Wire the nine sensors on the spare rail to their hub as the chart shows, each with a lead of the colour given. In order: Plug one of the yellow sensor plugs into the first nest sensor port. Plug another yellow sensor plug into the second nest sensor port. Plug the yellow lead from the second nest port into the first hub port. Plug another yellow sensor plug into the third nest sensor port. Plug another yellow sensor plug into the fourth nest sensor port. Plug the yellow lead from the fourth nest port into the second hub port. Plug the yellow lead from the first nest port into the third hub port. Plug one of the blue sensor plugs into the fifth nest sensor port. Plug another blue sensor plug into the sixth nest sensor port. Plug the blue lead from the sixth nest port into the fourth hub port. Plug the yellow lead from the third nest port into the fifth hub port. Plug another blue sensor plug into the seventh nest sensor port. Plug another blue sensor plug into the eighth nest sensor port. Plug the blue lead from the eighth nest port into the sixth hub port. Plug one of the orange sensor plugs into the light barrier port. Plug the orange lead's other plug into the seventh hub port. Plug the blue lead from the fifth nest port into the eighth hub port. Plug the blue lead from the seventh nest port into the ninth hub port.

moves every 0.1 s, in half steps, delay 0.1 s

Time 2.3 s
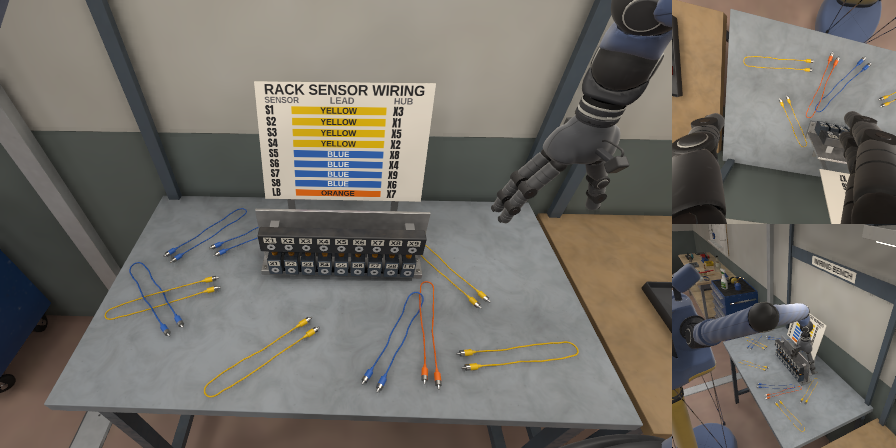C544 R599611384499600500401499489152t500408677i515590678m485590678e647485293

R497496496
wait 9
B499504499
B497515495
B495529490
B492542487
B490552484
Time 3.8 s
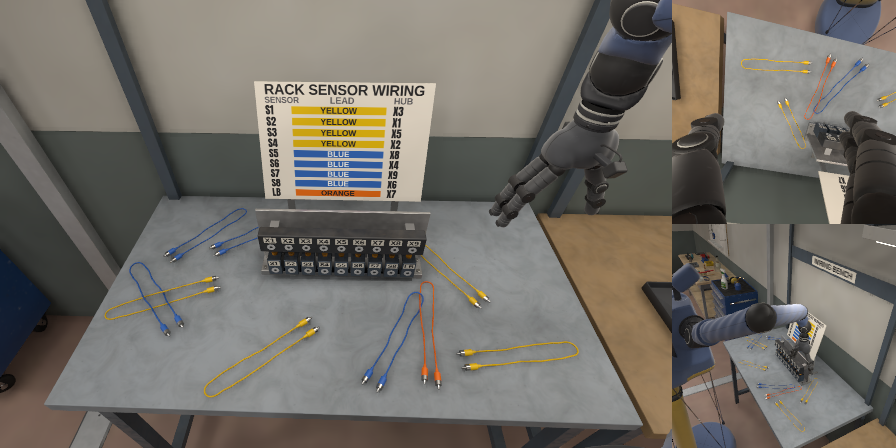C544 R596611380499600500400499490152t500408677i515590678m485590678e641484288

B490557482
B490557481
R507504503 B490553483
B492545486
B494534489
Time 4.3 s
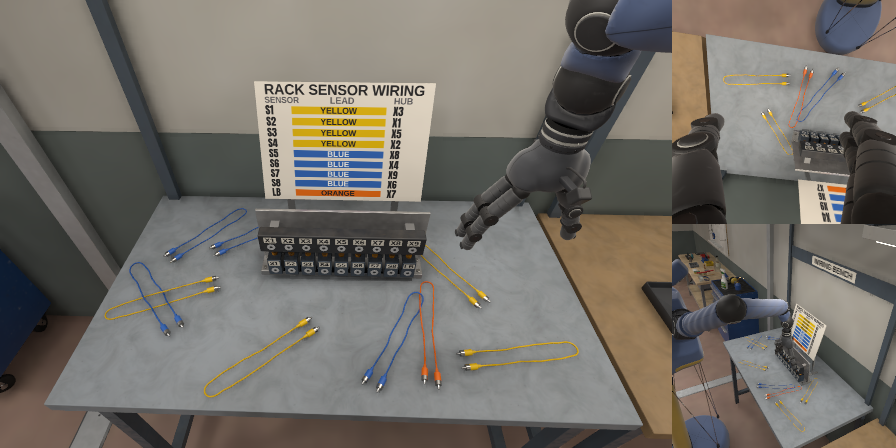C544 R576610364500600501400500496152t500408677i515590678m485590678e617485270

B496519494
hold
hold
hold
hold
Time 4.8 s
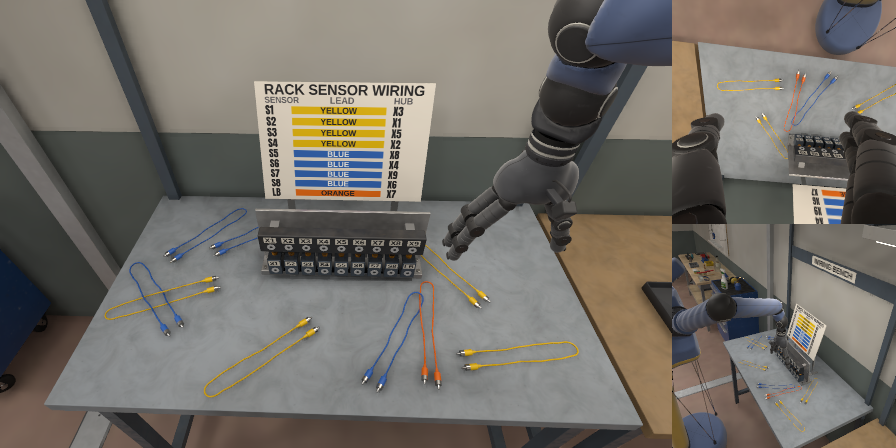C544 R571611359499600500400499498152t500408677i515590678m485590678e609485264

hold
hold
hold
hold
hold
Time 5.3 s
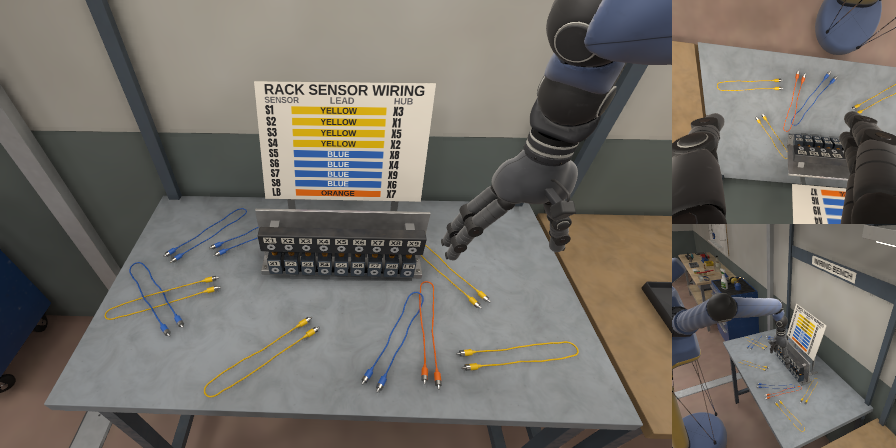C544 R570610359500600500400500498152t500408677i515590678m485590678e609485264

hold
hold
hold
R499496496
R501498496500502500500
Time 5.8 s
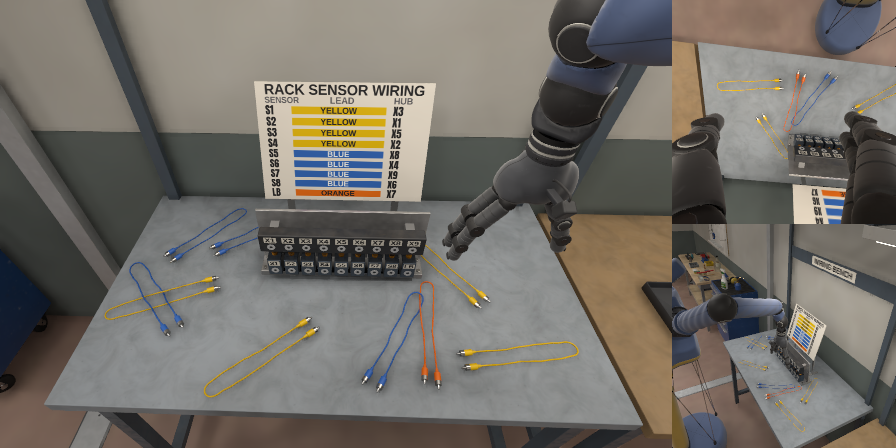C544 R571611359499600500400499498152t500408677i515590678m485590678e609485264

R504500493500504500500
R506500492500504502500
R506500492502506501500
R506502492502506501500
R508502490500506502500e508510490
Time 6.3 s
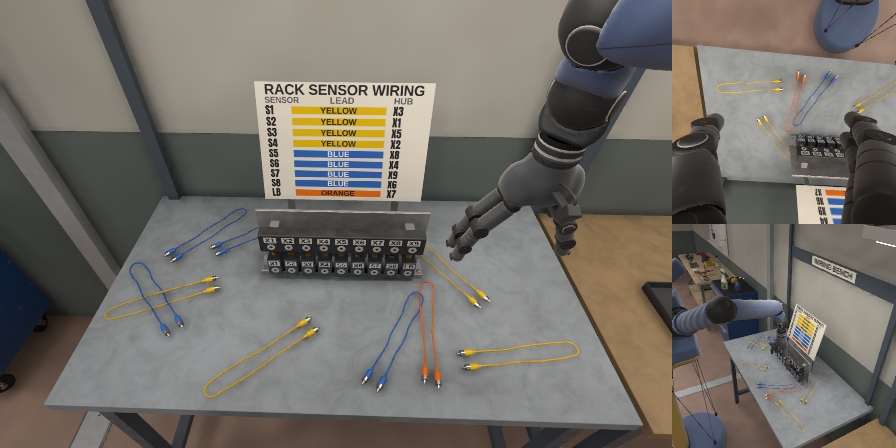C544 R572611358498600501400498502152t500408677i515590678m485590678e611487262

R510502489500508502500
R512504489500510502500
R511506487500510502500
R513506486500510502500e514518482
R513508486500510502500e516518480
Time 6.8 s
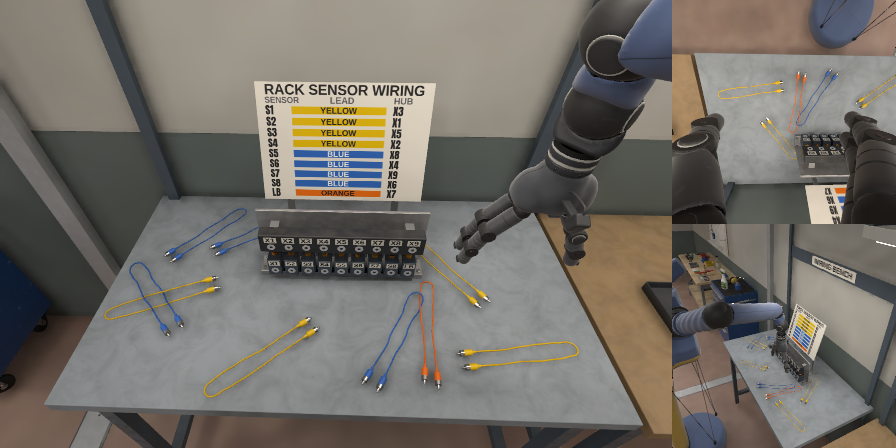C544 R576613356496600502401496510152t500408677i515590678m485590678e614490258

R513508486503510503500e516522480
R513512485501512504500
R513514485501514504500
R512516483501514504500
R510516483501514504500
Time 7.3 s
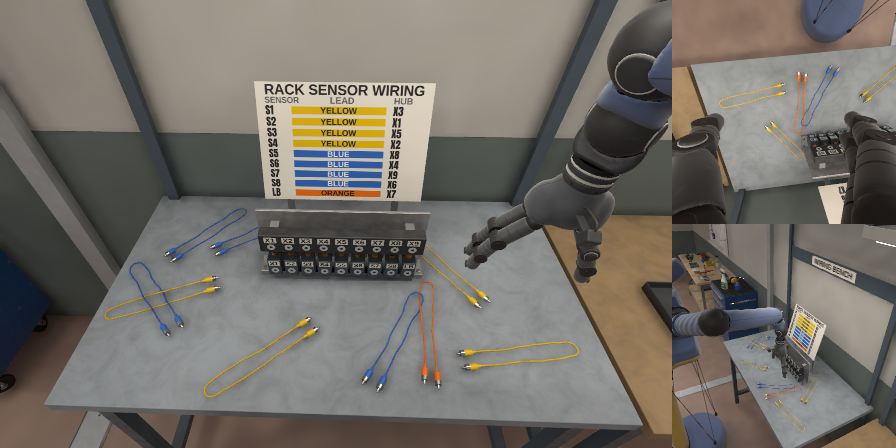C544 R580617353493600503402492520152t500408677i515590678m485590678e618495252

R510518483501512504500
R508520484499514506500
R506522484499514506500
R504524485499514506500
R503526485499516506500
